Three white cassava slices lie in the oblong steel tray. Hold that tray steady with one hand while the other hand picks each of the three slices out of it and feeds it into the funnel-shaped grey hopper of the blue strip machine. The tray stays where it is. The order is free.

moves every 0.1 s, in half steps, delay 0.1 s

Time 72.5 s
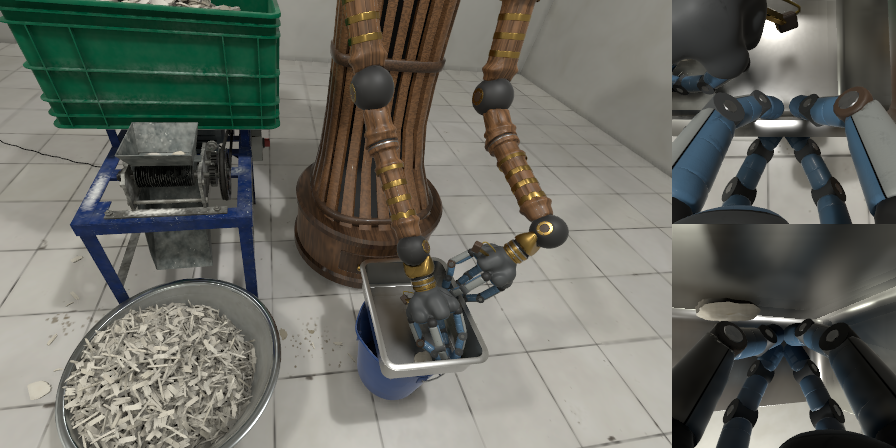C543 R593698350537564433584446495006t500487679i513500679m500513679r487500679e531579462 L603686394441580492433458561016t500521678i516502678m498485678r485497677e622587492

R486512502
R478510502
R476502502
R478498500
R479494497498500500500
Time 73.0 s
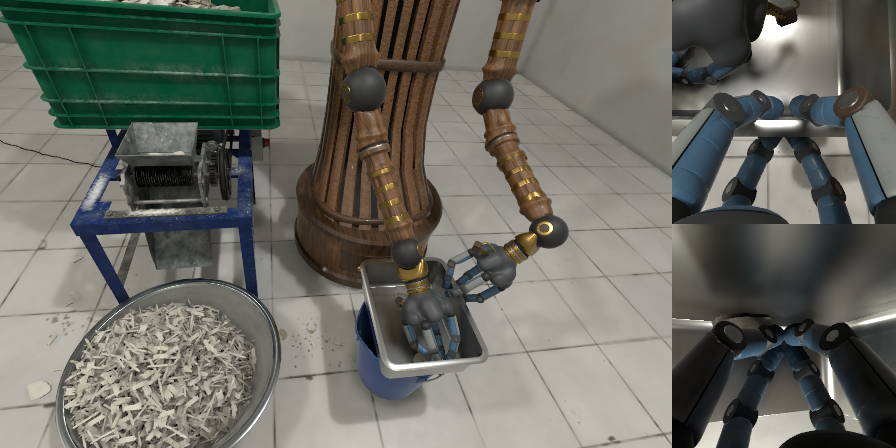C543 R588700350537564433584446495006t500487679i513500679m500513679r487500679e525580459 L603686394441580492433458561016t500521678i516502678m498485678r485497677e622587492

R481494497498506500500
R482496499500510500500
R483494497500514500500
R482496499500516500500
R480498499500516500500
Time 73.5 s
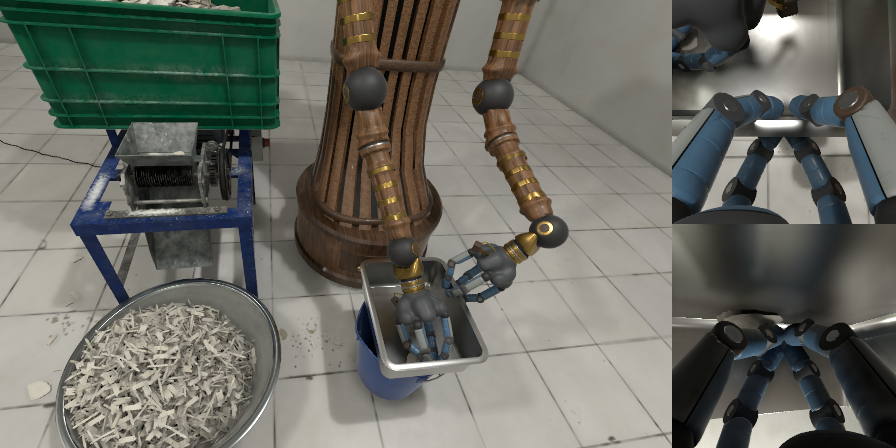C543 R583700348531564430583445487006t500487679i513500679m500513679r487500679e528581464 L603686394441580492434458561016t500521678i516502678m498485678r485497677e622587492

R480498499500518500500
R479498497500518500500
R482498499500518502500e531492503
R479498497500518502500e531490501
R482498499500518500500
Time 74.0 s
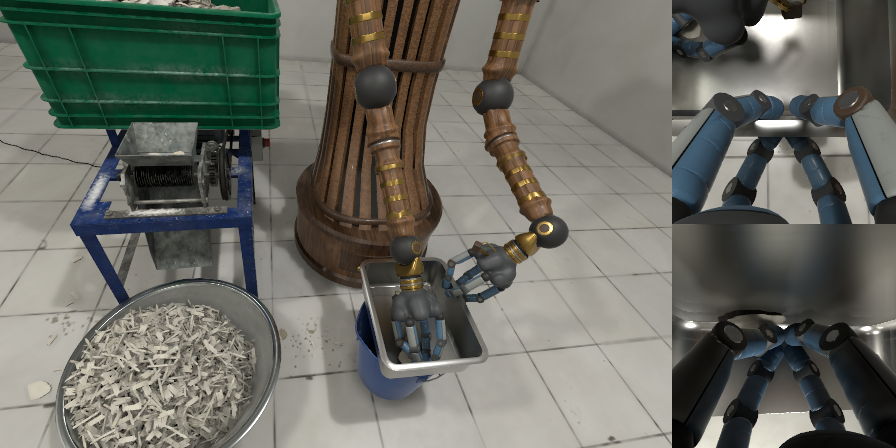C543 R577700348519564426580446473006t500487679i513500679m500513679r487500679e535579466 L603687394441580492434458561016t500521678i516502678m498485678r485497677e622587492

R479498497500516500500
R479498497500512500500
R480496499
R477496498
R477496498
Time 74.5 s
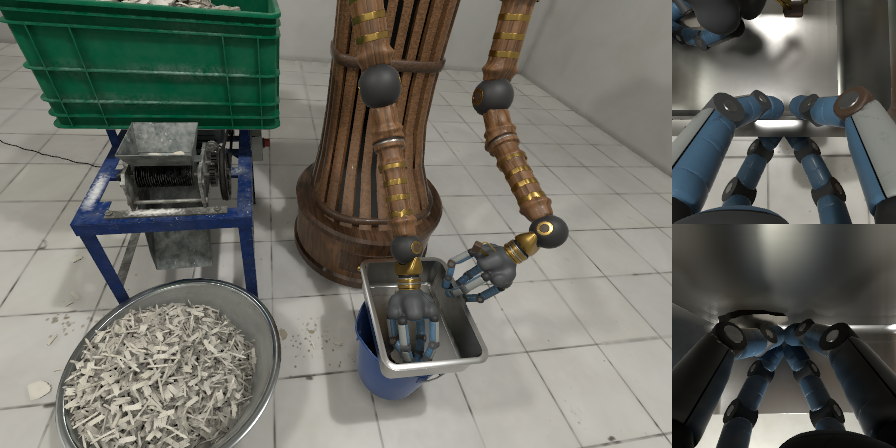C543 R571700347513564424577446467006t500487679i513500679m500513679r487500680e536579467 L603686394441580492434458561016t500521678i516502678m498485678r485497677e622587492

R477498498
R484498499
hold
hold
hold
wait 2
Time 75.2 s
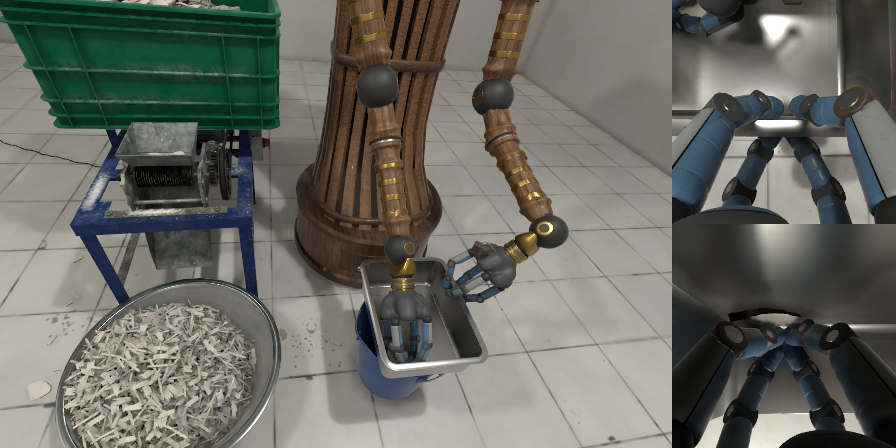C543 R567700346513564424577446467006t500488679i513500679m500513679r487500680e535580468 L603687394441580492434458561016t500521678i516502678m498485678r485497677e622587492

Re495500497
Re491502495
hold
Re489502498
hold
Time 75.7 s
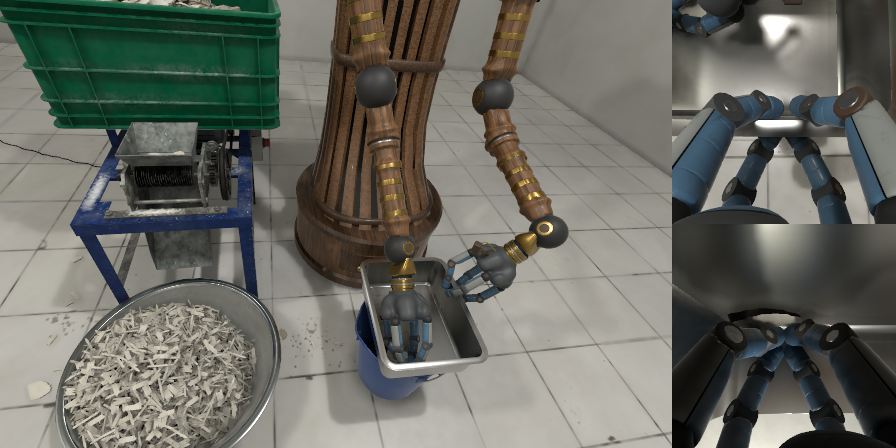C543 R568700346512564424577446466006t500488679i513500679m500513679r487500680e533580467 L603687394441580492434458561016t500521678i516502678m498485678r485497677e622587492

Re487504496
R500496502e483504497
Re485504496
hold
Re487502494
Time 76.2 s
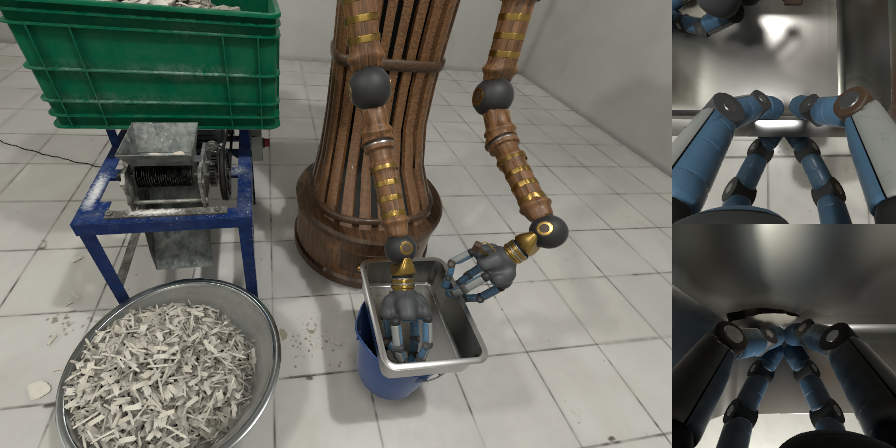C543 R568700346512564424577446466006t500488679i513500679m500513679r487500680e530581467 L603687394441580492434458561016t500521678i516502678m498485678r485497677e622587492

hold
Re487502494
R500496500500500500500e485504493
Re486502492
hold
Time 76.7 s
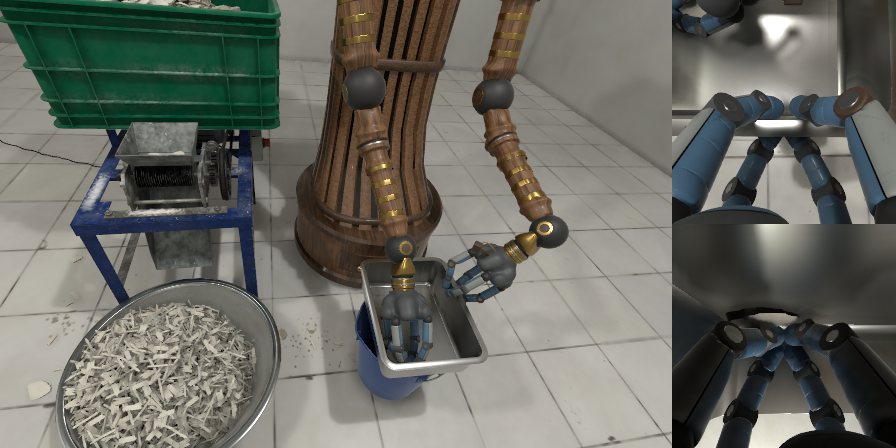C543 R568700346512564424577446466006t500488679i513500680m500513679r487500680e526582466 L603686394441580492434458561016t500521678i516502678m498485678r485497677e622587492

Re489502494
hold
Re488500492
hold
Re488500490
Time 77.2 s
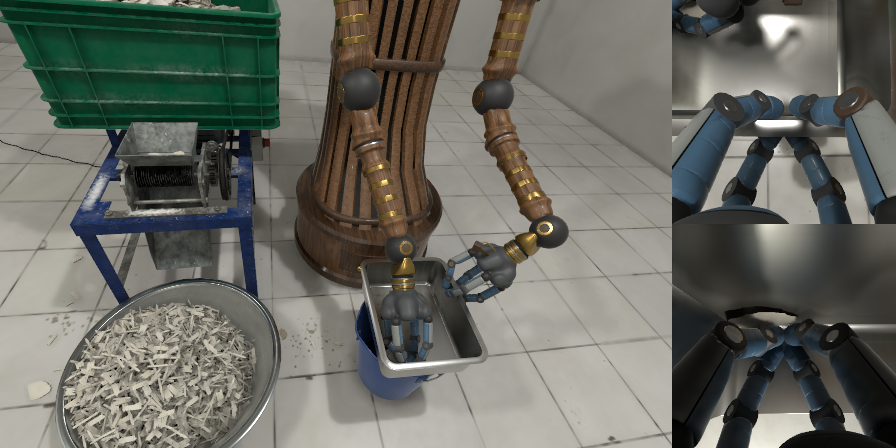C543 R567700346512564424577446466006t500488679i513500680m500513679r487500680e523582465 L603686394441580492434458561016t500521678i516502678m498485678r485497677e622587492

hold
Re488500490
hold
Re490500490
hold
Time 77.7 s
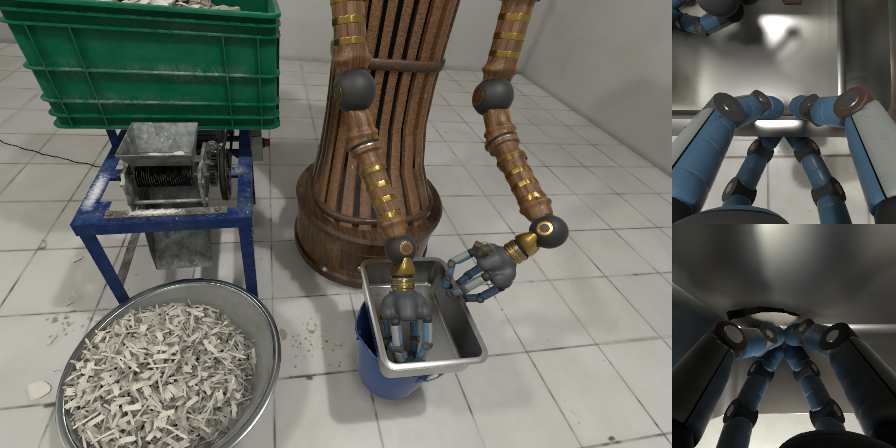C543 R568700346512564424577446466006t500488679i513500680m500513679r487500680e520583464 L603686394441580492434458561016t500521678i516502678m498485678r485497677e622587492

Re490498490
R500498502
Re490498490
hold
Re492498487
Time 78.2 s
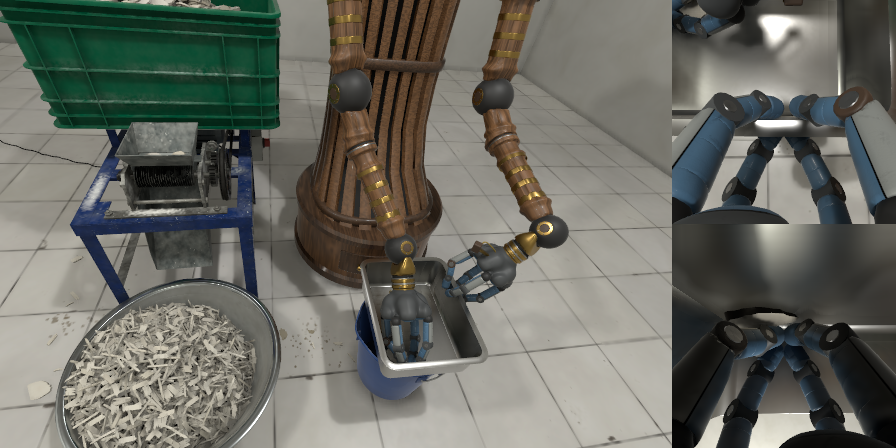C543 R568700346512564424577446466006t500488679i513500680m500513679r487500680e517583462 L603686394441580492434458561016t500521678i516502678m498485678r485497677e622587492

hold
R496498501500504500500e493496485
R492498501500514500500
R483498497500524500500
R484498499500528500500
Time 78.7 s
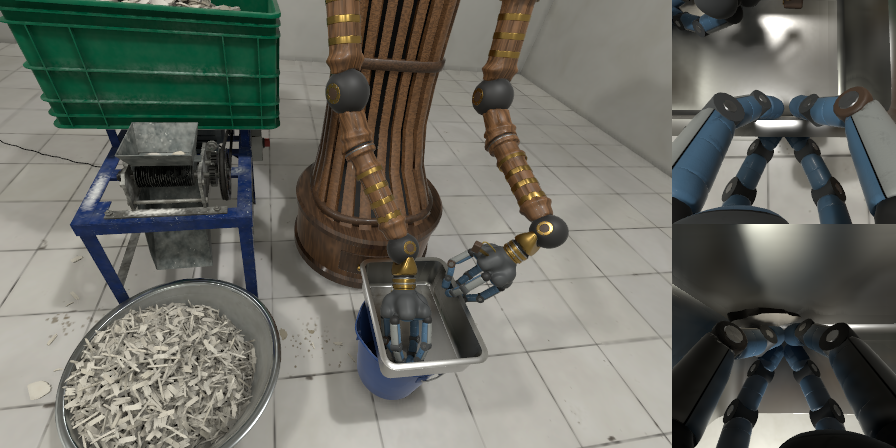C543 R566700346505564424573446459006t500488679i513500680m500513679r487500680e518581459 L603686394441580492434458561016t500521678i516502678m498485678r485497677e622587492

R484498501500530500500
R487498506500530500500
R490496514502530502500
R494496521508524501500
R498496523514518498500
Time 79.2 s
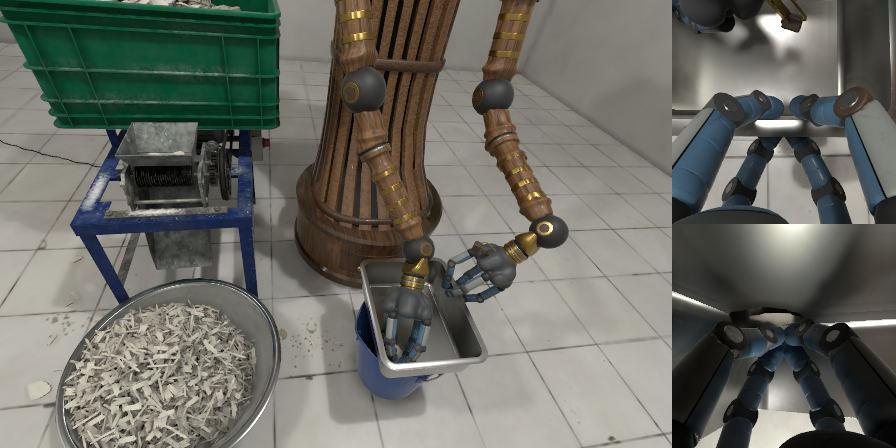C543 R562700348485566426560447440006t500488679i513500680m500513679r487500680e525578455 L603686394441580492434458562016t500521678i516502678m498485678r485497677e622587492

R502496524517514495500
R504496524519510495500
R504496524517508495500
R504496524517506495500
R504498524517504495500
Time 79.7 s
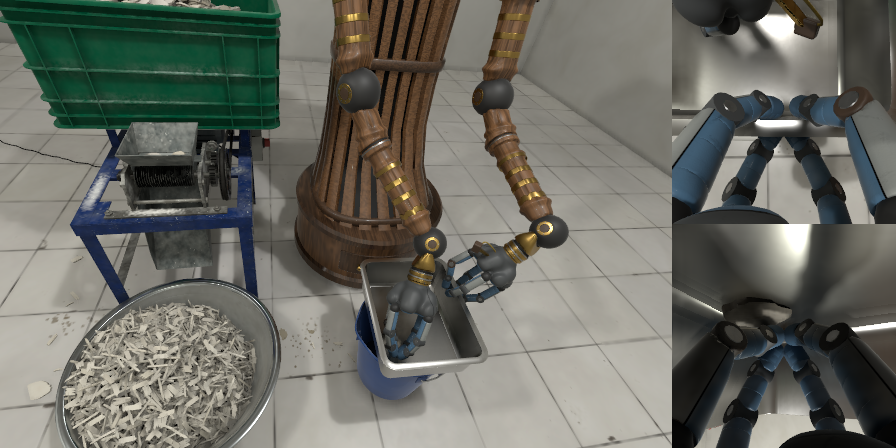C543 R562700356481578441551456426006t500488679i513500680m500513679r487500680e522581461 L603686394441580492434458561016t500521678i516502678m498485678r485497677e622587492

R508496521515504495500
R510498521515502495500
R512498522513500496500
R516498520511496496500
R517498517510492496500
